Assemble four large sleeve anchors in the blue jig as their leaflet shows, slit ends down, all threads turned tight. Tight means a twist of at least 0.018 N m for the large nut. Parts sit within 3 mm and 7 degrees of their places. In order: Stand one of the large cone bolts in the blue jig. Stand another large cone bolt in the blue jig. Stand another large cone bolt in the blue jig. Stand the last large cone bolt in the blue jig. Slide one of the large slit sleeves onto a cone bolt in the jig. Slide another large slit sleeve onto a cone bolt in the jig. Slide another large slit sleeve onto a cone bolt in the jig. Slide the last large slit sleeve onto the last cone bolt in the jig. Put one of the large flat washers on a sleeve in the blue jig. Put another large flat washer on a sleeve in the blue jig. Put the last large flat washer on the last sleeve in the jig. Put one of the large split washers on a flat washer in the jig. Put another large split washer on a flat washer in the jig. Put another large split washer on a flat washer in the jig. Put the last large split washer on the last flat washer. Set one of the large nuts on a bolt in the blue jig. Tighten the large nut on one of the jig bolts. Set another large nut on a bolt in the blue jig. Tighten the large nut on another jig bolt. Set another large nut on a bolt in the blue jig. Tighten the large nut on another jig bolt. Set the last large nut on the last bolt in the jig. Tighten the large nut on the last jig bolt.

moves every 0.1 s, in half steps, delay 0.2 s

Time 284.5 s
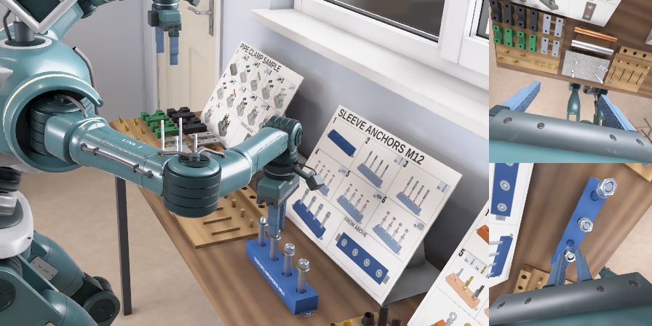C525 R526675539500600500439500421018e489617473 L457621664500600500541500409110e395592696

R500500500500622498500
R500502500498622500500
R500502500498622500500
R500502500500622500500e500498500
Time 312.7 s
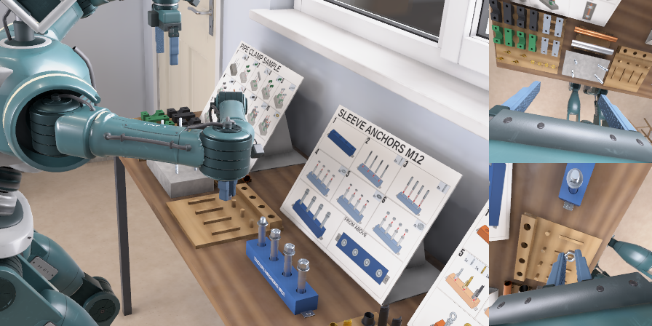C525 R502674572500600501463500407018e500613497 L457621664500600500541500409110e394591696

R550486450500400500500e487488462
R550486450500400500500e486492466
R550490450500402500500e486494468
R546494453500406500500
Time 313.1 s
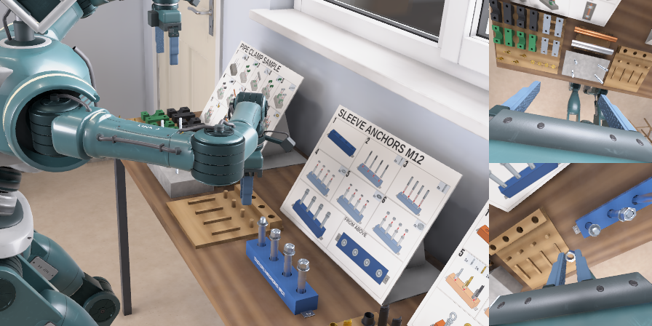C525 R513671562500600500533500406018e497611488 L457621664501600500541500409110e394591696

R538500464500424500500
R524504477500448500500
R512504488500474498500
R503502495500490498500
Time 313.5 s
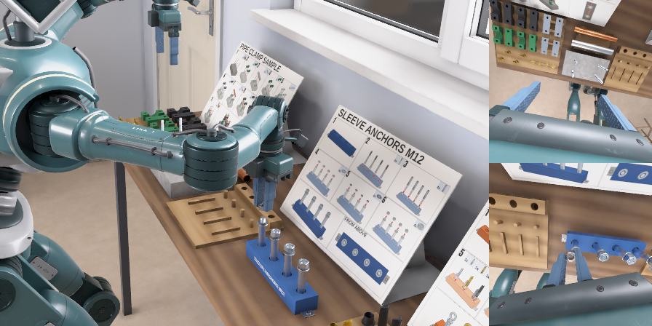C525 R521671555499600500577501436018e495611484 L457621664500600500541500409110e395592696

hold
hold
hold
hold
hold
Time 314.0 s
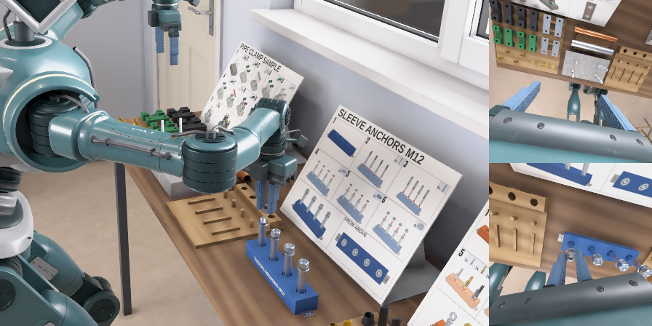C525 R521671554500600500580500440018e495612483 L457621664500600500541500409110e395592696

R495504493
R490510488
R492512487
R497510494
R500508500
R500508500
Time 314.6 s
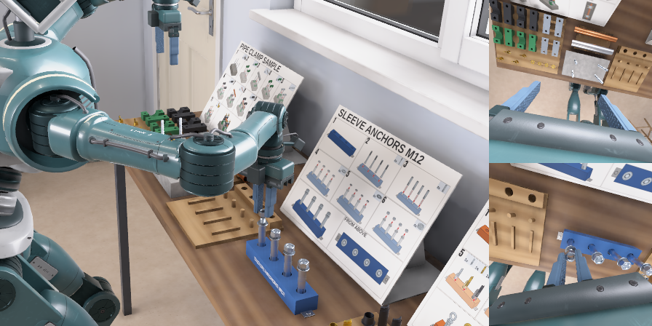C525 R520673552500600500580500440018e494612481 L457621664500600500541500409110e395592696

hold
hold
hold
hold
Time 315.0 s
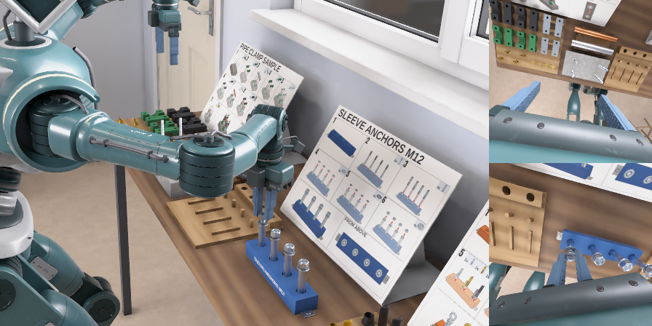C525 R520674552500600500580500440018e494613481 L457621664500600500541500409110e395592696

R500500500500548500500
R500502500500596500500
R500502500498618500500
R498502500498620500500e502496502
R498502500498622500500
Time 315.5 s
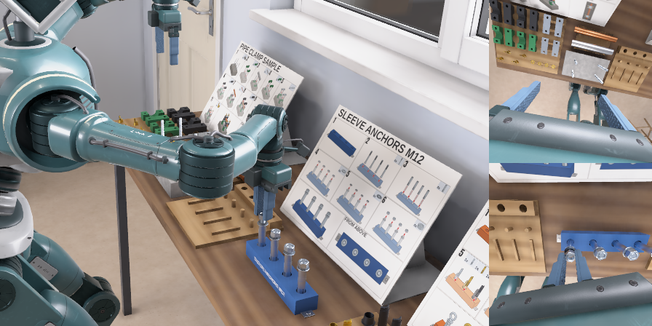C525 R520674552500600500547500412018e494613481 L457621664500600500541500409110e395592696

R498502500500622500500
R498502500500622500500
R500502500500620500500
R500502502500622502500e503498504
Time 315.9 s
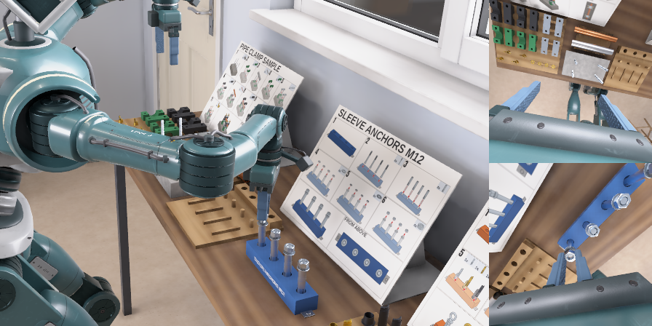C525 R520674552501600500462500407018e494613481 L457621664500600500541500409110e395592696

R500502502500620502500
R498502502500620500500
R498502500500622500500
R500502500500622500500e502496500
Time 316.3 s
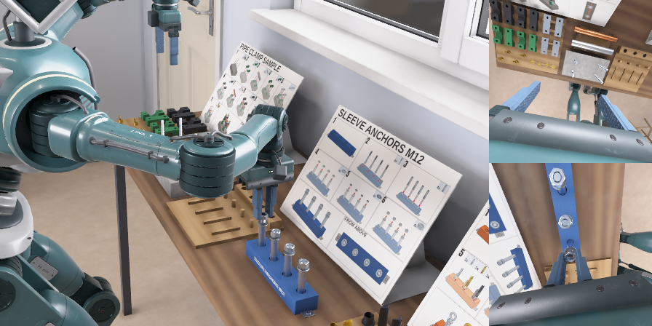C525 R520674553500600500405500469018e494613482 L457621664500600500541500409110e395592696

R500502500500622500500
R500502502500620500500
R500502502500620500500
R500502502500622500500
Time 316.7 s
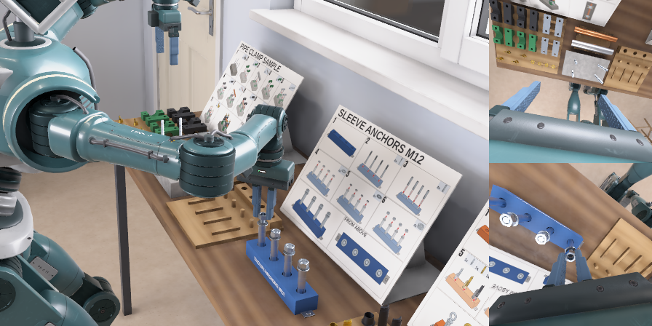C525 R520674553500600500415500553018e494613482 L457621664500600500541500409110e395592696

R500502500500622500500
R500502500500622500500e500498498
R500502500500622500500
R500502500500622500500
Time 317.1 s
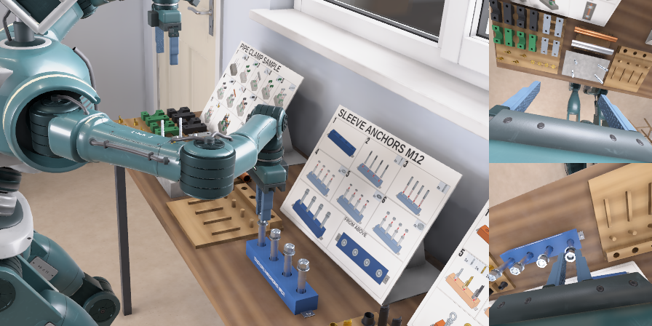C525 R520674553501600499486501599018e494613482 L457621664500600500541500409110e395592696

R500502500500620500500
R500502500502620500500e500498498
R500502500502620500500
R500500500500622500500
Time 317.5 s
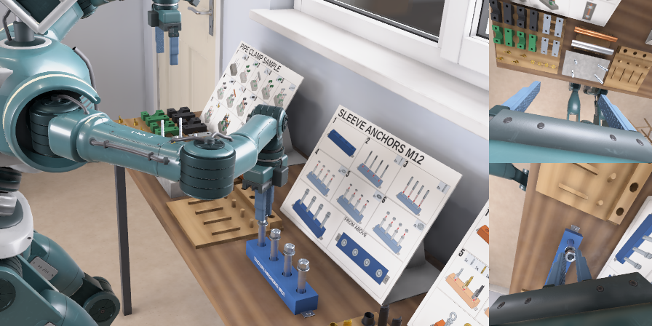C525 R520674552500600499567500574018e494614482 L457621664500600500541500409110e395592696

R500500500500614500500
R500500500500574500500
hold
hold
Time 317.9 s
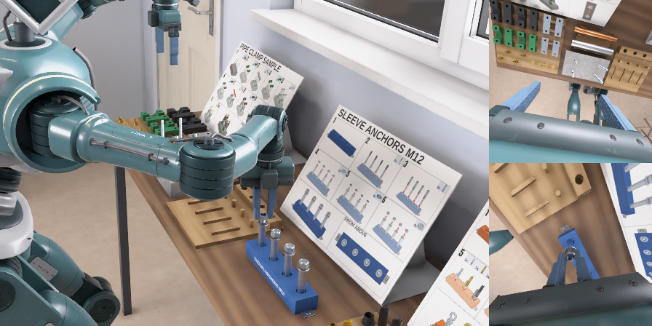C525 R520674552500600500600500502018e494614481 L457621664500600500541500409110e395592696

hold
R502500500500500500510
R502500500500500500508
hold
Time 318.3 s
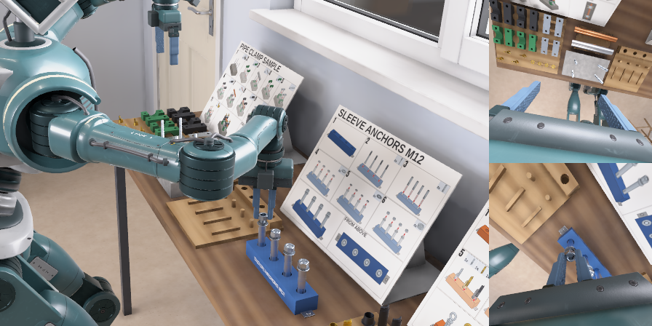C525 R520674552500600500600500497018e494614481 L457621664500600500541500409110e395592696

hold
R498500500500474500500
R498500502500428500500
R498500502500392500500e500496498
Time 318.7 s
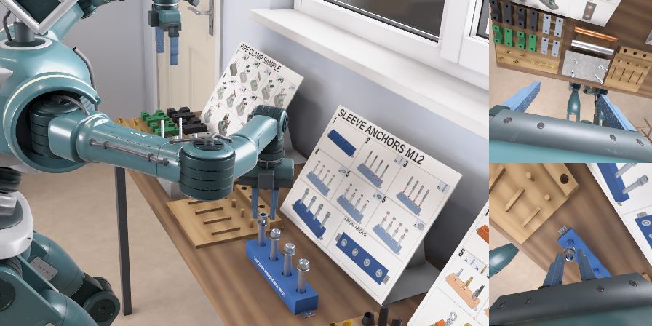C525 R520674552500600500600500503026e494614481 L457621664500600500541500409110e395592696

R500500500502382502500
R500500500502380502500
R500500500500378500500
R500500500500378500500e503494504
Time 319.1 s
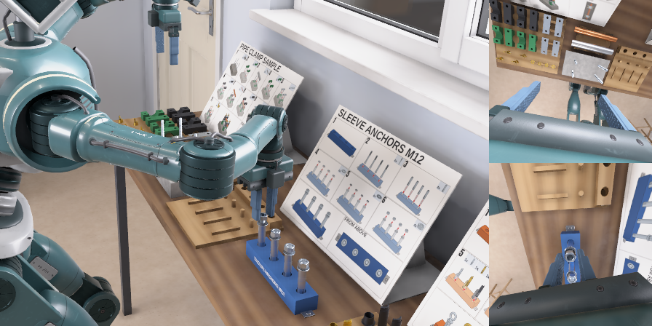C525 R520674553499600500567500574026e494614481 L457621664500600500541500409110e395592696

R500500500500378500500
R502500500502378500500
R500500500502378500500
R500500500500380500500
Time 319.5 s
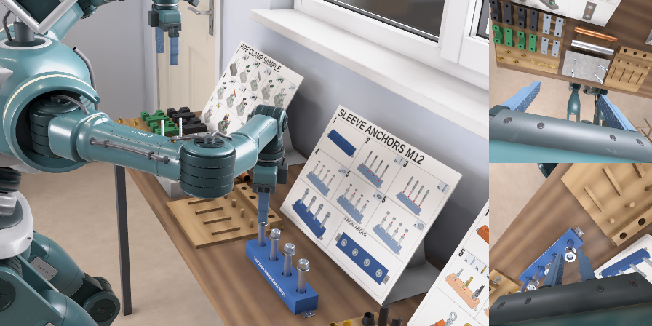C525 R520674553500600500485500599026e494613482 L457621664500600500541500409110e395592696

R500500500500380500500e502492500
R500500500500378502500
R500498500502378502500
R500500500502378500500
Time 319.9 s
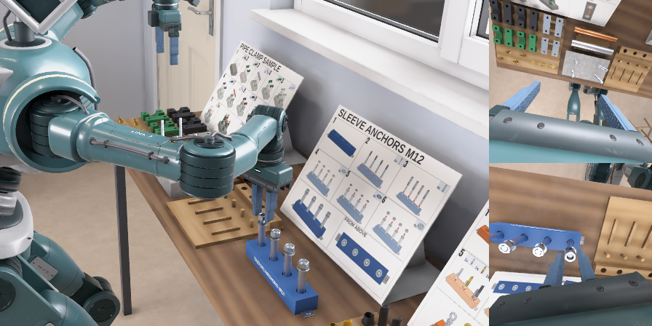C525 R520674553500600500415500553026e494613482 L457621664500600500541500409110e395592696

R500500500502378500500
R500500500500378500500
R500500500500380500500e502494500
R500500500500378500500
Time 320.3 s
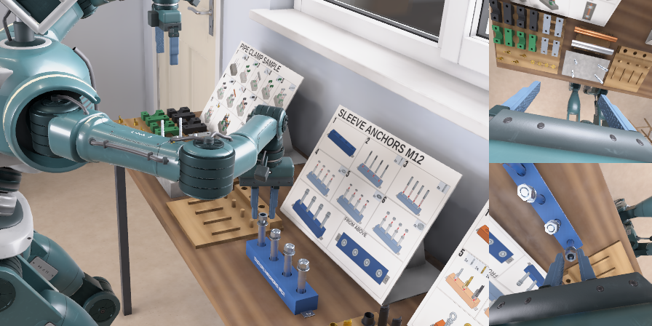C525 R520674553500600500405500469026e494614481 L457621664500600500541500409110e395592696

R500498500500380500500
R500500500500378502500
R500500500500380502500
R500500500500378500500e502496500
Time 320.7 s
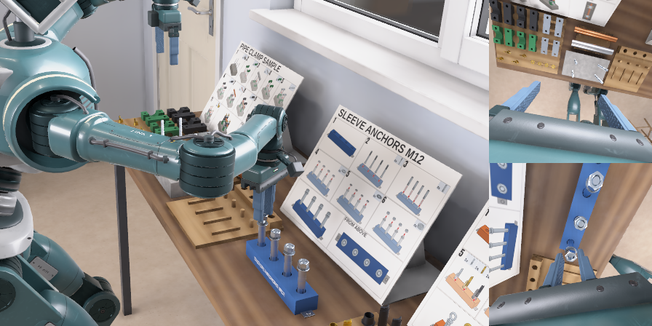C525 R520674552500600500463500407026e494613482 L457621664500600500541500409110e395592696

R500500500502378500500
R500500500500404500500
R500500500500450500500
hold
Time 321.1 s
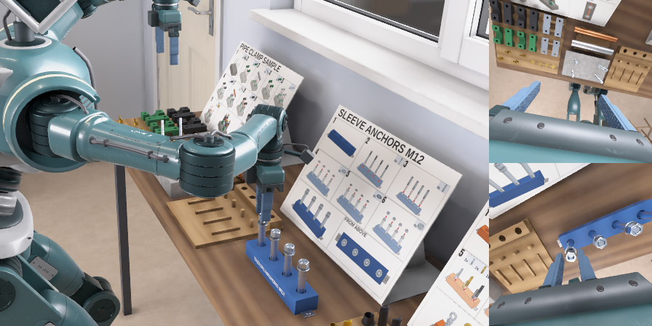C525 R520674552500600500542500409026e494613481 L457621664500600500541500409110e395592696

R500500500
hold
R500500500500500500474
R500500500
hold
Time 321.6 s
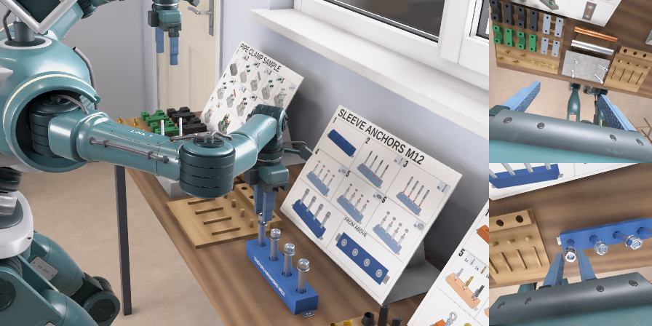C525 R520674553500600500547500412026e494613481 L457621664500600500541500409110e395592696

hold
R500500500500526500500
R500500500500572500500
R500500500500608500500e502498502
